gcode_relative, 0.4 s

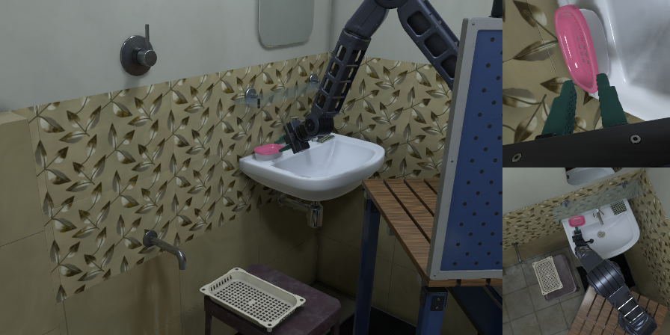R 541 535 886, 66 51 -56, -44 -34 -83, 24. Camera -1311 746 1501, 93 -5 -35, -5 -100 1

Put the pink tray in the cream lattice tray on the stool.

G91 G1 X1.0 Y-2.3 Z-1.7 A0.6 B-0.6 C0.0 S23.7
